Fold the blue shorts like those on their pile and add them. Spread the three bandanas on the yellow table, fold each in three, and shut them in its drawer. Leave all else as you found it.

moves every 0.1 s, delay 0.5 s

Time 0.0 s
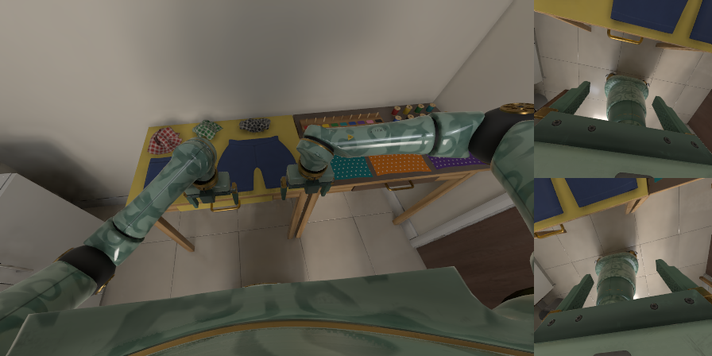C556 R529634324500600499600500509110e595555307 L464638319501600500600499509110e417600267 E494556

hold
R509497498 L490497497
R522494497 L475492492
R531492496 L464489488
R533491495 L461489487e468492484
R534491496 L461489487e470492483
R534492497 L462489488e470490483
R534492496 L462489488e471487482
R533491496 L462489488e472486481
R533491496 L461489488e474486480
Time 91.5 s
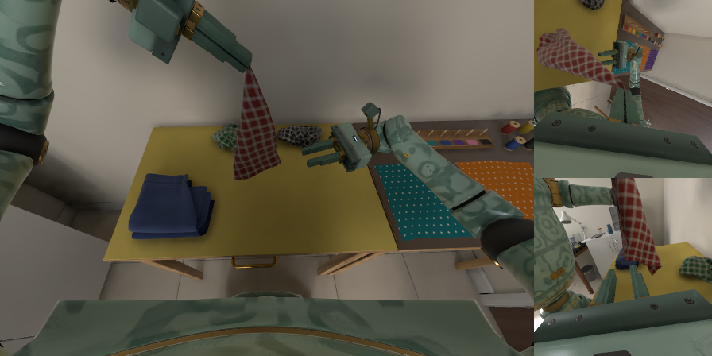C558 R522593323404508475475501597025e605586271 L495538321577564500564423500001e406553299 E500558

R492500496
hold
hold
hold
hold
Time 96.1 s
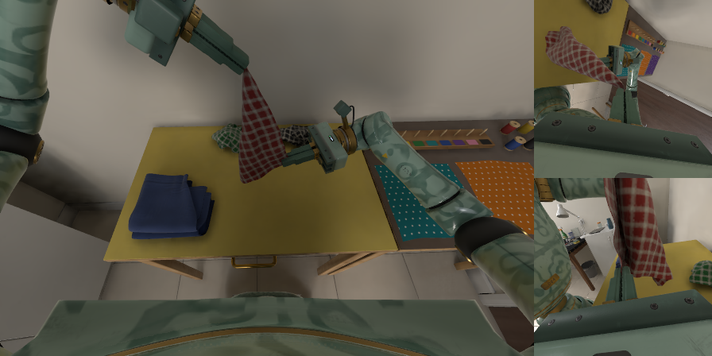C558 R510592319405519474474502597002e600589272 L494540321574567503566426507001e404553299 E500558

R519491503502503486500 L498508501497493503500
R519491503502503485500 L498508502497492503500
R520490503502503485500 L499508502497492503500
R520489502503503485500 L500508501497492503500
R519489502503503485500 L500509501496492503500
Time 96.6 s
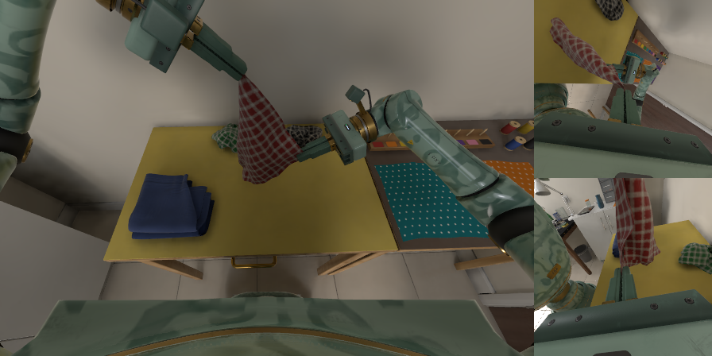C558 R519590320411540479479504598002e609580274 L493543322570571508568430519001e402551298 E500558

R518489502502503484500 L500510501496492504500
R518488503502502484500 L501510502497492504500e503499502
R517488503502502485500 L502509502497492503500
R516488502502503486500 L502510501497492503500
R515488502502503486500 L502510501497493503500
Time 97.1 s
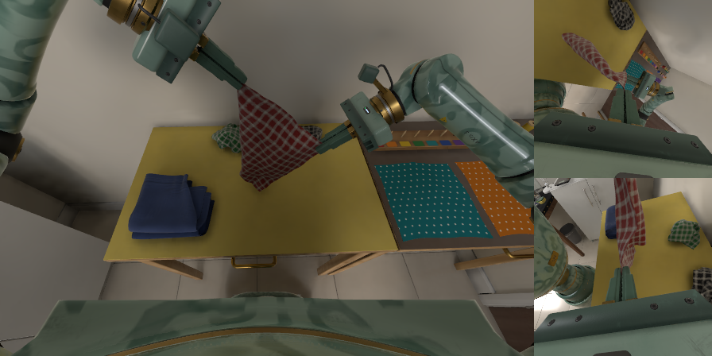C558 R530585322424564486485505599002e617567276 L492547323565575514569435533001e401549298 E500558

R514488502502502486500 L503510501497493503500
R513488502502502487500 L503509502497493503500
R512489502502503488500 L503509501497494503500
R511489501502502488500 L503508500498494502500
R510490501501502489500 L503508500498494502500
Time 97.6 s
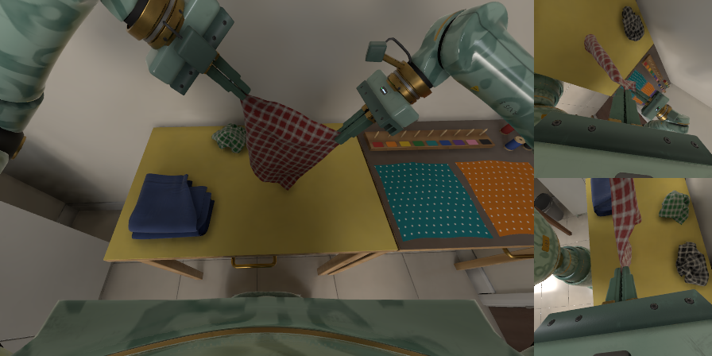C558 R539579324444583492492504600002e619555280 L493553325557580518567442547001e402548299 E500558

R509490501501502490500 L503507500498495502500
R507491501501502491500 L503506501498496502500
R506492501501502492500 L503506501498496502500
R505493501501501494500 L503505501499497501500
R504494501501501495500 L502504500499498501500
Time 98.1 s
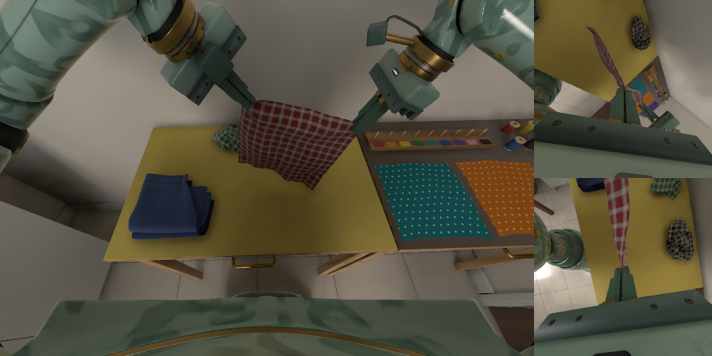C558 R546573325465594497497502600002e618545283 L494558325551584520563448557001e404546300 E500558

R503497500
L500499499500499500500
L500499499
hold
hold
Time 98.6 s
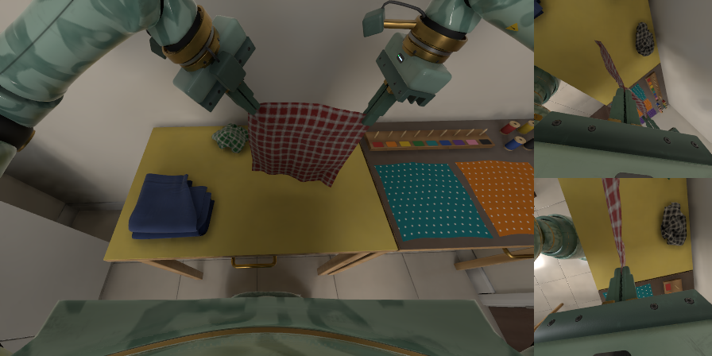C558 R550569326480598500500500600002e617537286 L496562326546586521560452564001e406546301 E500558

hold
hold
hold
hold
hold
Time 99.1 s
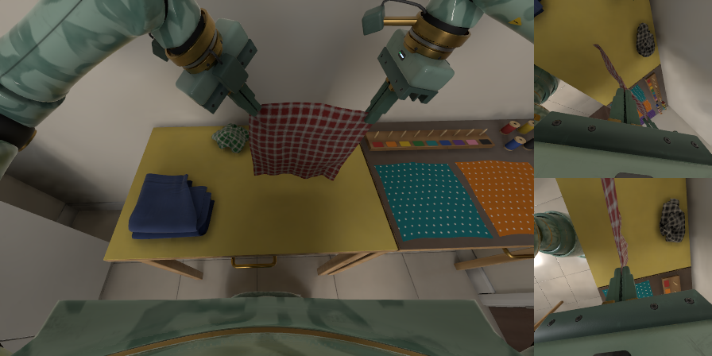C558 R551568326483598500501500600002e617536286 L497563326546586521560453565001e407546302 E500558

hold
hold
hold
hold
hold
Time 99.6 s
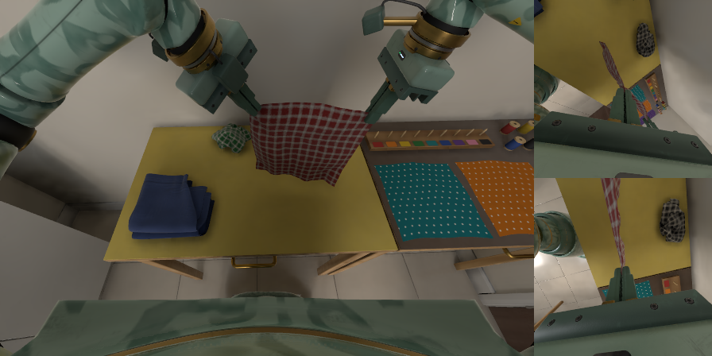C558 R551568326483598500501500600002e617536286 L497563326546586521560453565001e407546302 E500558

hold
hold
hold
hold
hold
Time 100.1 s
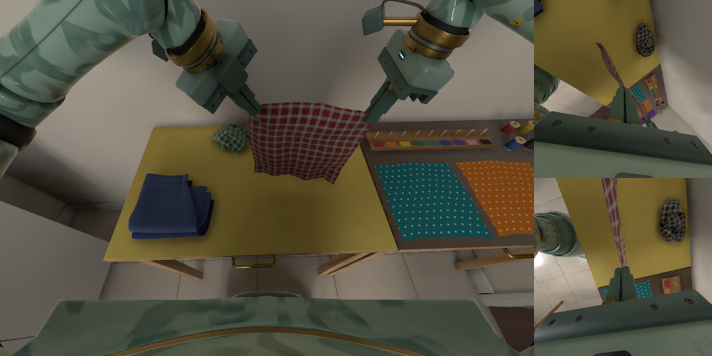C558 R551568326483598500501500600002e617536286 L497563326546586521560453565001e407546302 E500558

hold
hold
R500501505 L500501506
R500503512 L499503512e504506501
R500505519 L499505519e506508502
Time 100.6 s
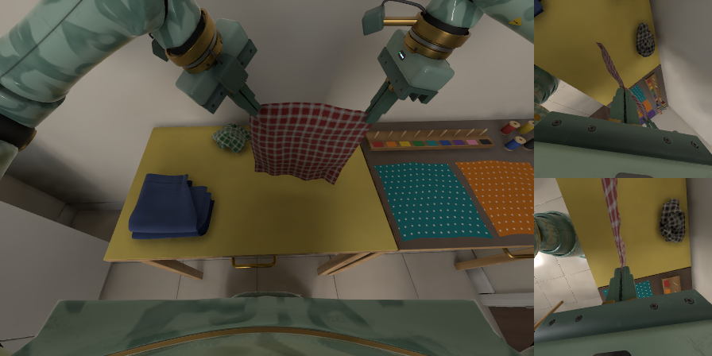C558 R551568326483598500501500600002e617536286 L497563326546586521560453565001e407546302 E500558

R500505523 L499506523e507508502
R501506526 L499506526e508507502
R501506529 L499506528e509506502
R501507530 L499507530e510506503
R501508530 L498508530e512505504
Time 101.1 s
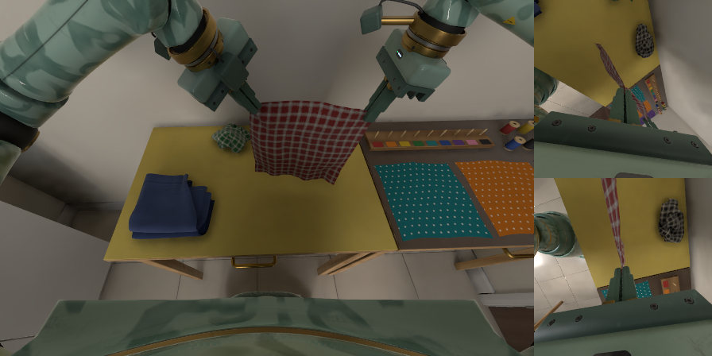C558 R551569328483598500500500600002e616537287 L497563329546586521560453565001e407547302 E500558

R501507528 L498507528e511505503
R501505525 L499506525
R501504520 L499504520
R501506515 L499505514
R501513505 L499513505
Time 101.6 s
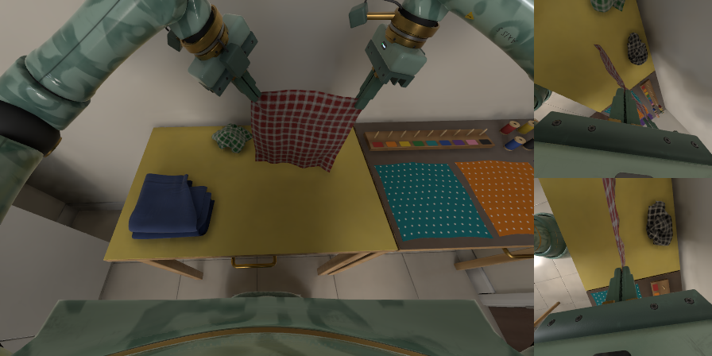C558 R551572343482598499500501600002e609540293 L496567343546586521560453565001e412550303 E500558

R501521494 L499522494
R501523485502500499500 L499523485500499501500
R501521480504500499500 L499521479
R501519477504501500500 L499520476501500501500
R501519477504501500500 L499520476501500501500
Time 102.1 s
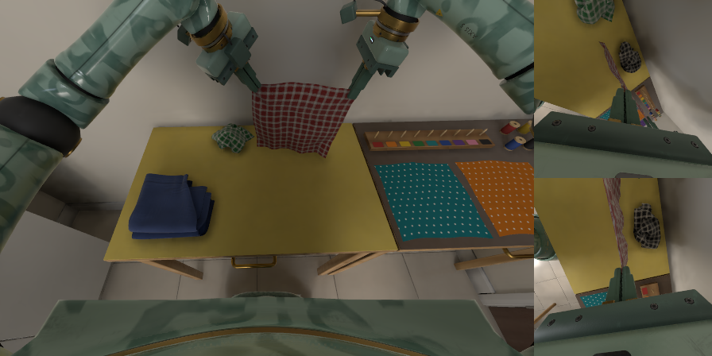C558 R551575354482598500500501600002e601542298 L496570354546586521560453565001e417552304 E500558

R501518478504500500500 L499521477
R501518478504500500500 L499521477500499501500
R501518477503501500500 L499520476500499502500e493516490
R501518477503501500500 L500520476e494516490
R501518478504500500500 L499520477501500501500
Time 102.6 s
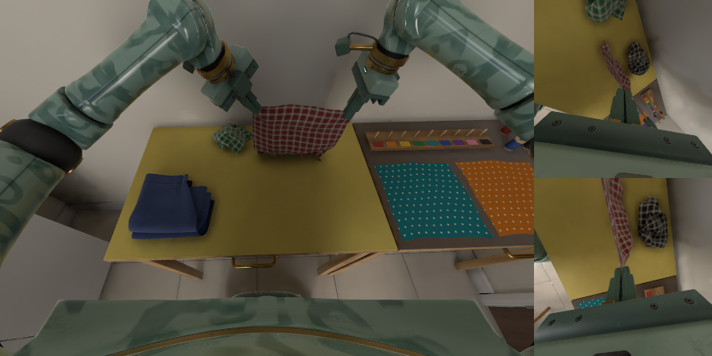C558 R551587348483598504501496600002e607550293 L496582348545586522560453565001e413560301 E500558

R501518478504500500500 L499519478501500501500
R500518478504500500500 L499519478
R501517478504501500500 L500519478500499501500
R501517479504501499500 L500519478
R501517479503500499500 L499518479500500502500
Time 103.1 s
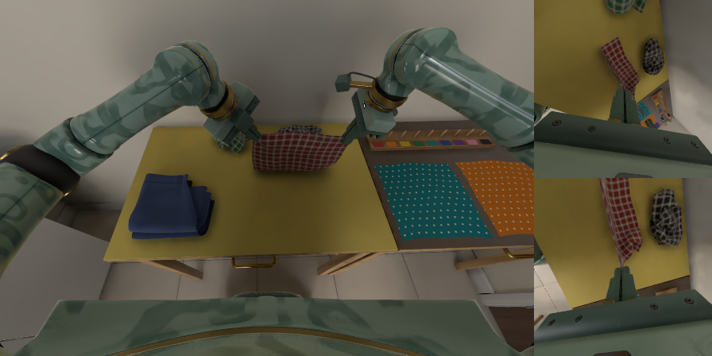C558 R551597337483598511502489599002e615556284 L496593336544587522560453565001e409568295 E500558

R501516480503500500500e507511483 L499518479500500502500
R500516480503500500500 L499518480
R501516481504501500500 L499518480501499501500
R500515481504501500500 L499517481
R501515481503500500500 L500517481
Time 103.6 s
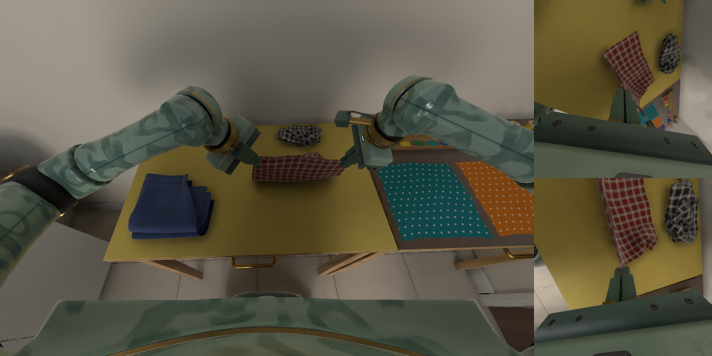C558 R551607326483597518502482598002e620561275 L496603324543587524560453565001e406575290 E500558

R501515482503500500500 L500517481500500501500
R501514483503500500500 L499516482
R500514483503500499500 L499515483
R500514483503501499500 L499515483501499501500
R501513484503501500500 L499515483
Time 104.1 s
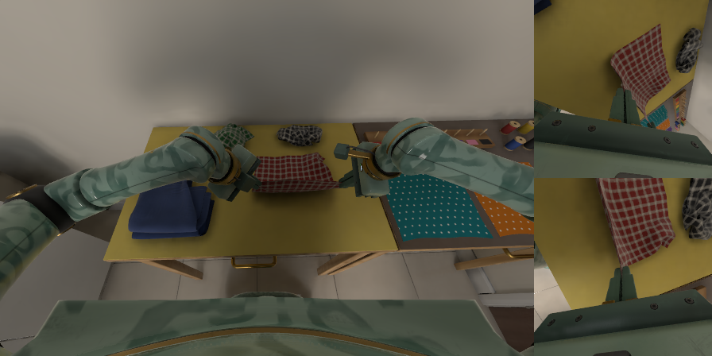C558 R551615316483596524503476597002e624566267 L496613314541587525561453564001e404581284 E500558

R501512484503500500500 L499514484500500501500
R501512485503500500500 L499514485500500502500
R501512486503500500500 L499513485
R501512486503500500500 L500512486
R500511486 L499512486
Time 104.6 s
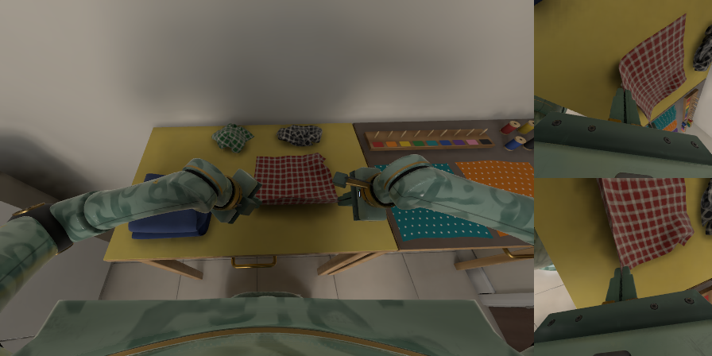C558 R551623307483594529503471596002e626569260 L496622304541588526561453564001e403587277 E500558

R500510487502501499500 L499512487
R501510488502501499500 L499512488501500501500
R501509489502500500500 L499511489
R501505493 L499506493
R500501497501500500500
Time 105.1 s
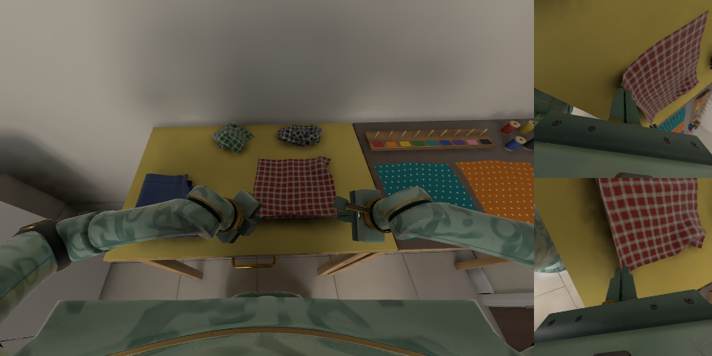C558 R551630299482592534503466594002e627571253 L496629296540588526561453564001e403591272 E500558

R500500500
hold
R501499500500500500510 L499499500500499500510
R501498498 L498498498
R500498494499500500514 L496498496499500501513
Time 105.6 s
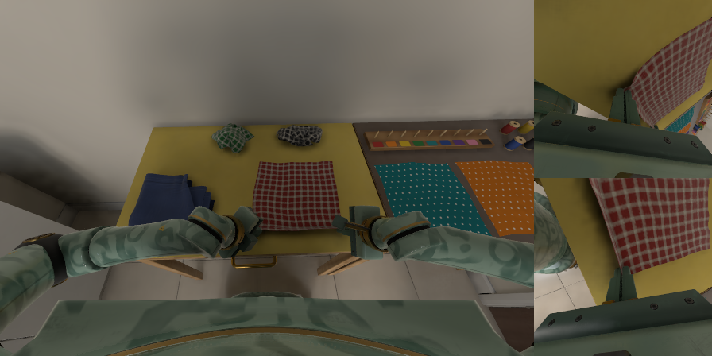C558 R551635293483591537503463593002e628573249 L496634291539588527562453563001e403594267 E500558

R500498492 L496497495
R500498491500501500513 L495498494500500500513
R500497492 L496497494
R500497492498500500500 L495497494500501501500e497502493
R502491496492499500500 L494491496499505505500e503503498
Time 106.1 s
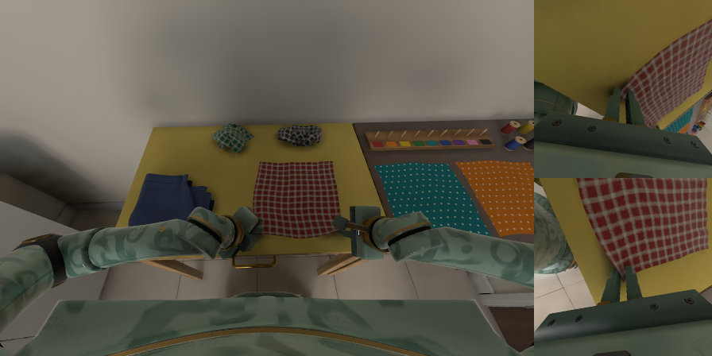C558 R551634293483591537503463593011e628572248 L495634290539588527561453564011e402594266 E500558

R504486499486498500500 L493485500498508508500
R505483500482498500500 L494482501498510510500
R505483500482499500500 L494483501499510510500
R503488500489499500500 L496489500499507507500
hold
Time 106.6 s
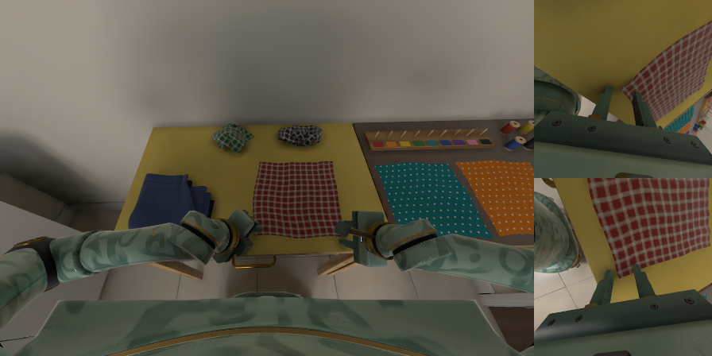C558 R552633290483592536504464593035e629571247 L493632288539588527562454563035e401594265 E500558

hold
hold
R500499502 L501498502500502500500
R500497504499500500500 L501496504500504501500
R500496506499500499500 L501495506500506502500
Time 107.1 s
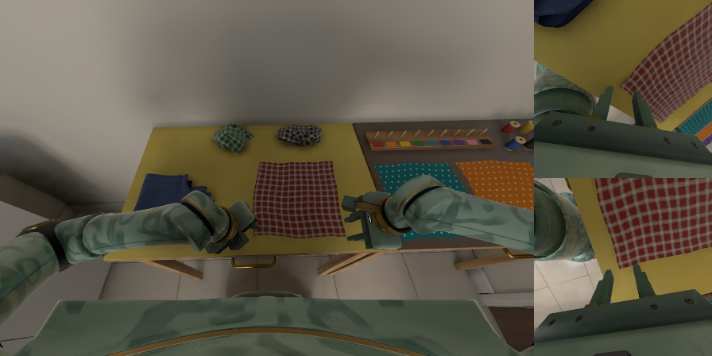C558 R554626289482598511501489599035e630566254 L490625288528594520577465553035e404591272 E500558

R500496507 L501496507500507502500
R500496507500500499500 L501495508501507503500
R500495508499500499500 L501494509501508503500
R500495509499500498500 L501494510500509503500
R500495510 L501494511500510504500
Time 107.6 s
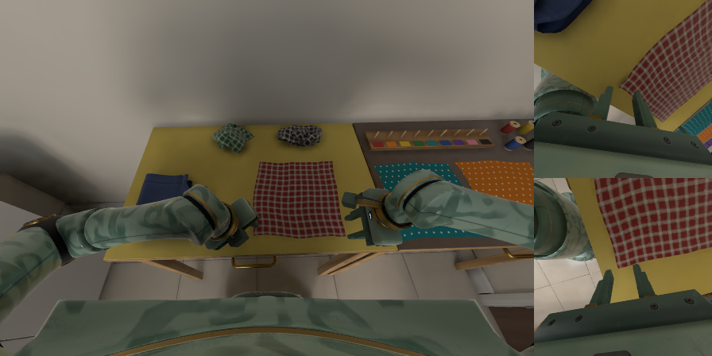C558 R554625291483598510501490599035e629565255 L490624289528594518580467550035e405590274 E500558

R500495510499500498500 L502493511501511504500
R500495511 L502493512501512504500
R500495512499500498500 L501493513501512504500
R500495513499500498500 L501494513500513505500
R500495513499500498500 L502494514500514505500
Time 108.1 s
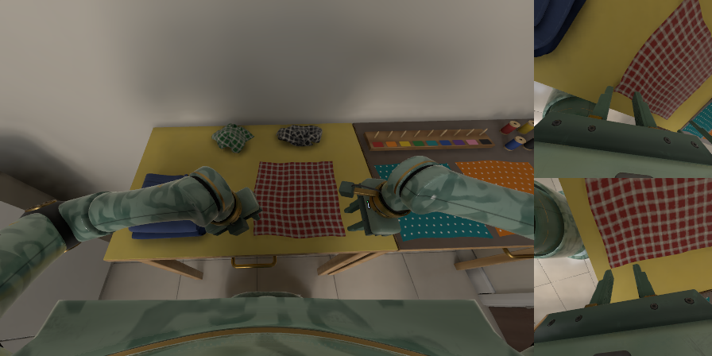C558 R554622295485598509501491600035e628566259 L491621294525596515588471537035e406587280 E500558

R500496514499500498500 L502494515501514505500
R500496514499500498500 L502494515501514505500
R499496515499500498500 L501496515501515505500
R500498516499500498500 L501497515501516505500e510496508
R500499516499500498500 L502497516501516505500e512497507
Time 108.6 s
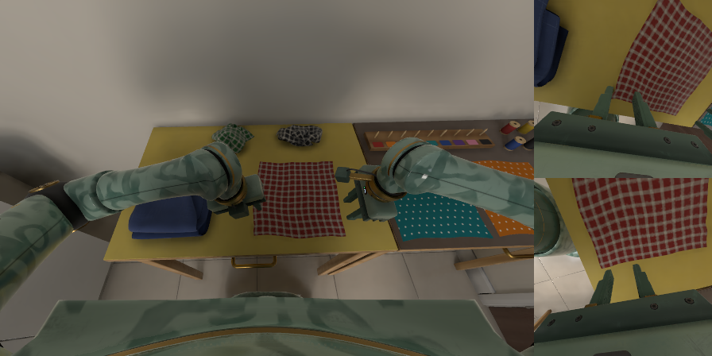C558 R554620302488599507501493600035e625566264 L492618301520597511597479515035e410582287 E500558

R500499517 L502499516501516504500
R499499519500500499497 L503500517501517503500
R499500520500500498497 L503500518500518502500
R500501521 L503500520500518502497
R500502522500501499500 L503501520501518502500
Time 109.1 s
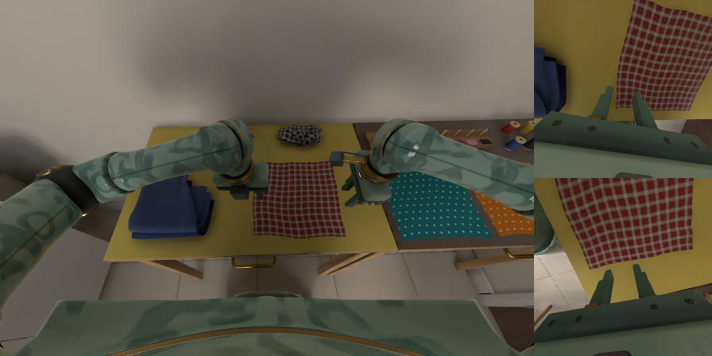C558 R554619310492600504500496600035e622566271 L493616309513599508598488486035e415577292 E500558

R499501523500501499500 L503501520501518502500
R499501523499500499500 L503501520501518502500
R499502523 L503502520500518502500
R499503523500500499500 L503502520500518502500e515502502
R500503522500500498497 L503502520501518502500
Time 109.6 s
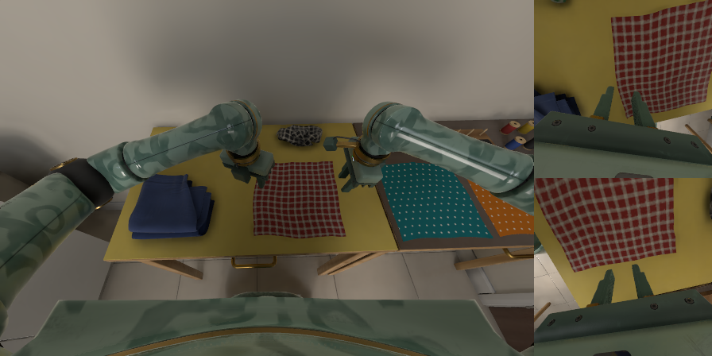C558 R554619321494600503500497600032e617566276 L494616319510599505589493455032e420576295 E500558

R500503520500500499497 L503503519501517502500
R499503519500500499500 L503503518501517501500
R499504517 L503504516501517501500
R499504515500500499500 L502504515501516502497
R500504512 L502504513501516502500
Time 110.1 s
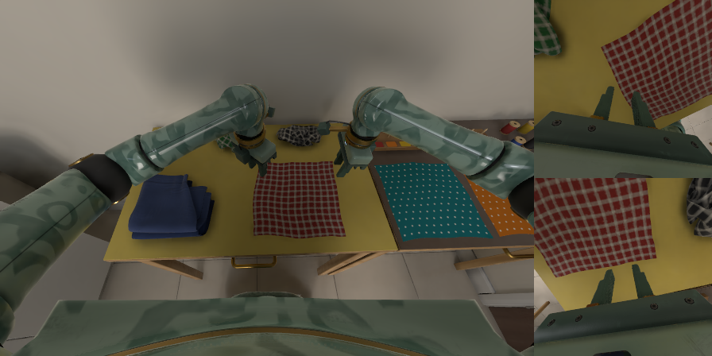C558 R554620332496600502500498600032e610567283 L496617329508600502572495431032e427576297 E500558

R500504510500500499500 L502505512501515502500
R500504508 L501505510500514502500
R499504506500500499500 L501505508500514501500
R500504504500500499500 L501505507501514501500
R500504502500500499500 L501505505501513501500
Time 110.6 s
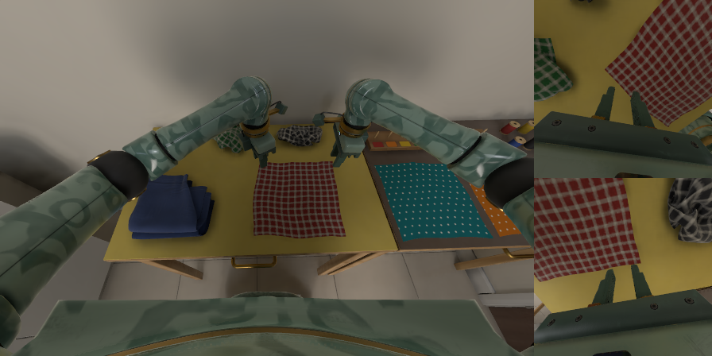C558 R553623343498600501500499600029e603568288 L498620340505600501544498410029e435575299 E500558

R500505501 L500505504500511501500
R500506500 L500505503500511501500
R500508500 L500505502501510501500
R500509499 L500506500501509501500
R500509499 L500509500500506501500
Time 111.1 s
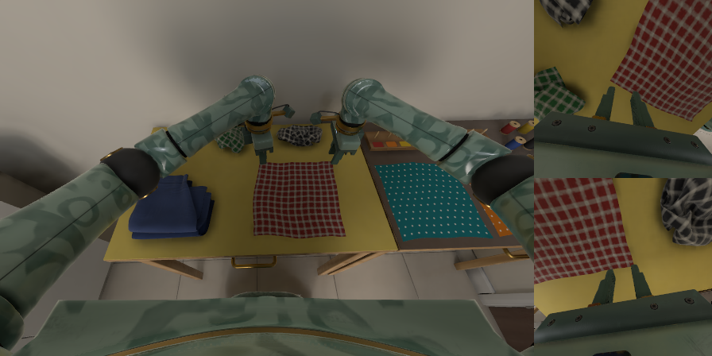C558 R553625346500600500500500600029e600569290 L499623345502600500519500402029e440574299 E500558

R500508499 L500513500
R500507500 L500516499
R500507500 L499516499
R500507499 L499513500
R500507499 L500509500
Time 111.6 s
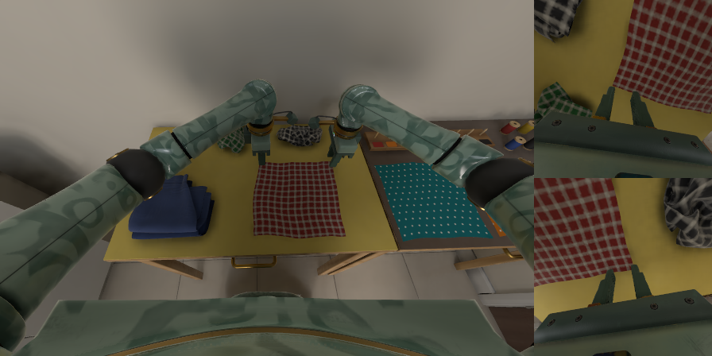C558 R553630347500600500500500600029e598571290 L498626346500600500500500400029e443575299 E500558

R500508500 L500508499
R500507500 L500507499
R500504499 L500504499
L500501500501500500497
R500501500500500500497
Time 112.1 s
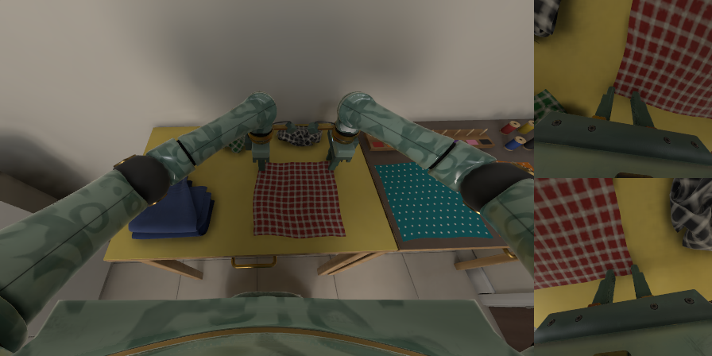C558 R553634347500600500500500600029e598573289 L498634346500600500499500400029e444577298 E500558

L500501500500500500500
hold
hold
R500501499500500500496 L500501499500500500496
R500501498500500500490 L500501498500500500490
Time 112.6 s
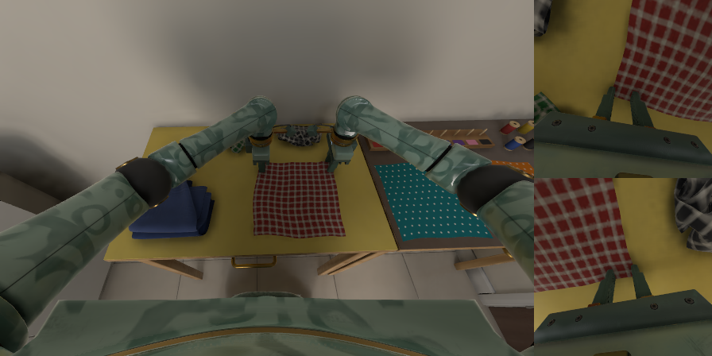C558 R553636347500600500500500600027e597574289 L498636346500600500499500400026e445578297 E500558

R500501497 L500501497
R500501496500500500497 L500501496500500500497
R501501496 L500501496
R501501496500500500496 L499501497500500500496
R500501496 L499501497
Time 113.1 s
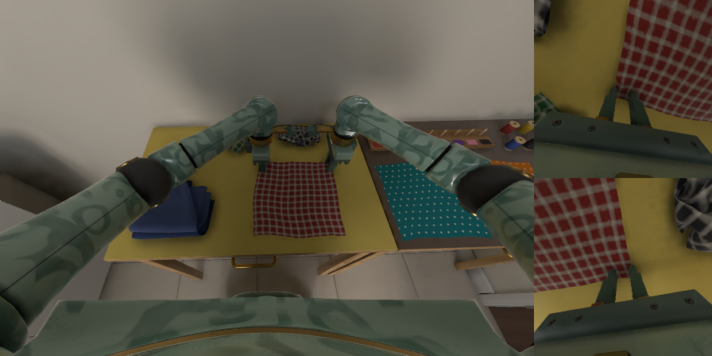C558 R553636347500600500500500600017e597574289 L499636346500600500499500400016e445578297 E500558

R500501497500500500497 L500501497500500500497
R500501497 L500501496
R500501497500500499505 L499501497500500500505
L499501498
R500501498500500500500
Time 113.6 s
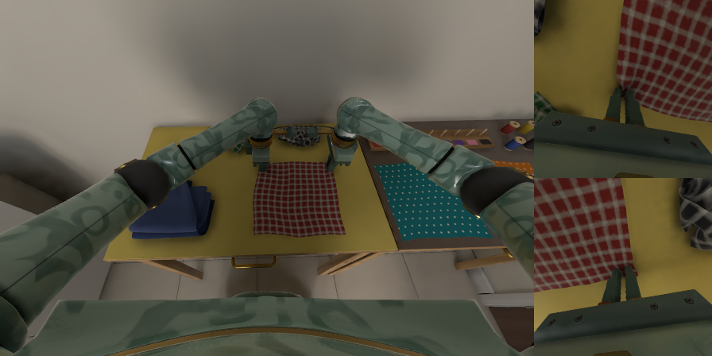C558 R553636345500600500500500600009e598574288 L499636345500600500499500400009e444579297 E500558

hold
R501501499500500500495 L499501499499499500495
hold
L500501500500500500500
hold
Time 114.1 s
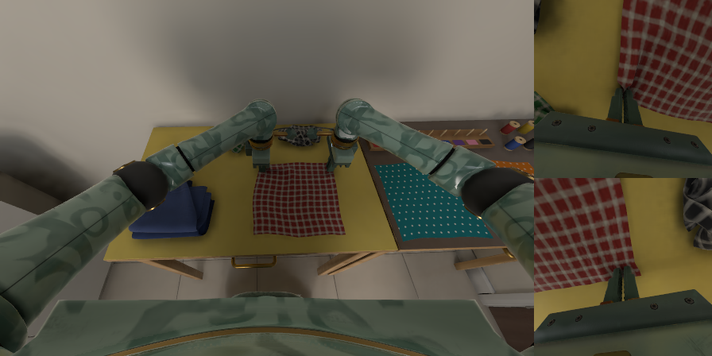C558 R553636344500600500500500600006e598574288 L499636344500600501499501400005e443579296 E500558

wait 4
R500495499
R501490499500500500513
R501492501
R500497502500500500516
R499499503
